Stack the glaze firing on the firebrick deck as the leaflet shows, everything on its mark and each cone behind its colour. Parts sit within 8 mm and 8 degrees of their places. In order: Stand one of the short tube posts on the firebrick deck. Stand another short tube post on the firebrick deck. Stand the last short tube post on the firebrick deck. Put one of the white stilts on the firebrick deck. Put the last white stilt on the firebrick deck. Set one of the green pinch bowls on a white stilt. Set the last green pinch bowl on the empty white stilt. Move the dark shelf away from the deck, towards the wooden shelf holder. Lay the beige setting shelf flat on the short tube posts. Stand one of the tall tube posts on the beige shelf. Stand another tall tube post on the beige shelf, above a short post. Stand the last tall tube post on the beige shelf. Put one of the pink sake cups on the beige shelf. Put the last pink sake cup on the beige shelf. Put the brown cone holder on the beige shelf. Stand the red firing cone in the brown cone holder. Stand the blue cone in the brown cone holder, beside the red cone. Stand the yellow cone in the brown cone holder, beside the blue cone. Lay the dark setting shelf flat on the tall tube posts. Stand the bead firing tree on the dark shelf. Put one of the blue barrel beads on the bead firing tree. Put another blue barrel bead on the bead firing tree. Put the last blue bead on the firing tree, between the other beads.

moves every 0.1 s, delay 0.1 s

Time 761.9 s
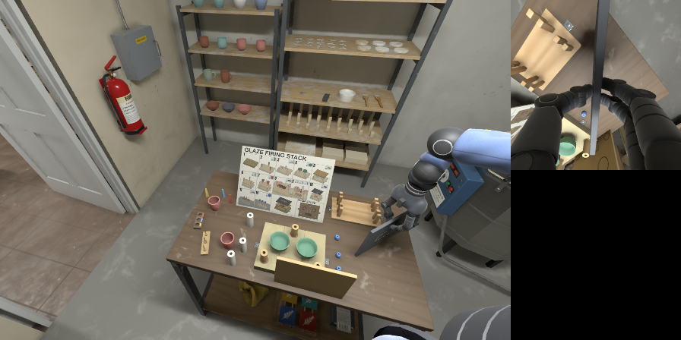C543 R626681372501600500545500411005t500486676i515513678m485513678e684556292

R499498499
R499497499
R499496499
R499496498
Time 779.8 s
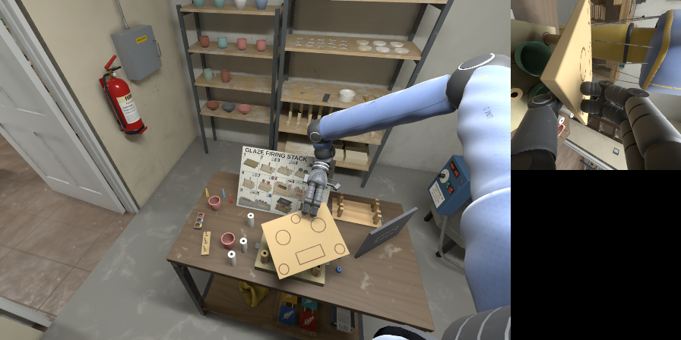C543 R545665366464541416490409460005t500459683i515486652m485486653e622550368

R508510506485523507500
R504514508485521509500e525541478
R499516508487518509500e519537480
R498515507489515508500e515537482
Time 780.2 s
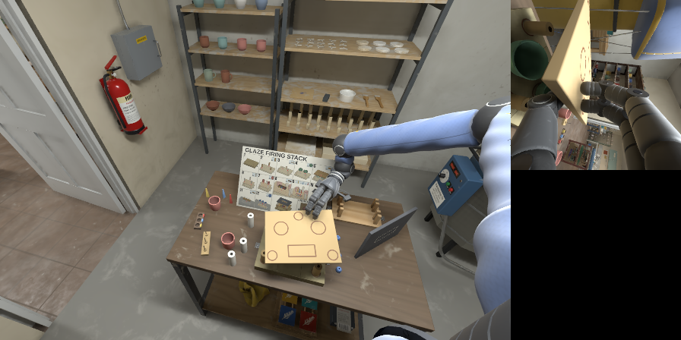C543 R547669371435521427488402483006t500458683i515486652m485486653e638566357

R497516506491513508500e511537483
R497520504492510508500e504538486
R498518501494507506500e499531491
R498514500
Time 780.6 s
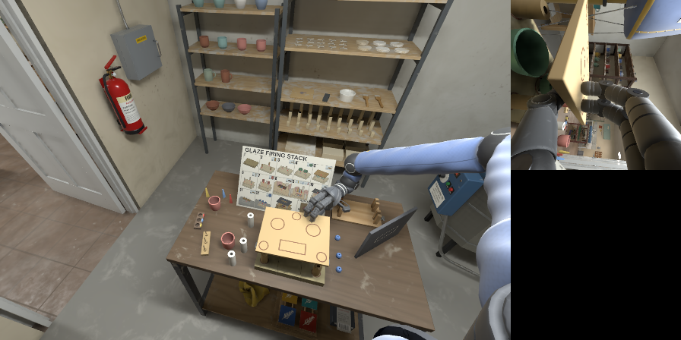C543 R547677375422505438496400497006t500457683i515486652m485487653e643581349

R498508499498502502500
hold
hold
hold
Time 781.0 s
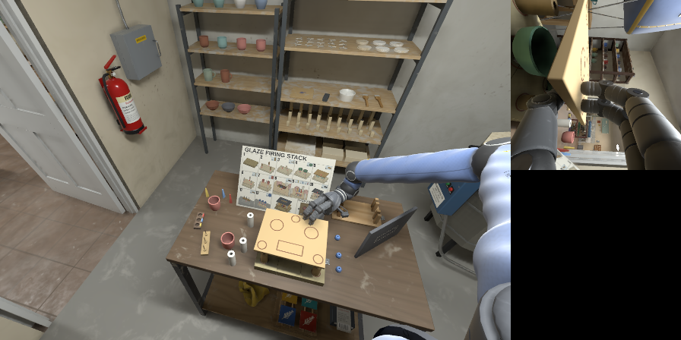C543 R547682375420502440498400499006t500457683i515486652m485487653e643586348

R498497498499501502500
R498497498
R498497498498500503500
hold
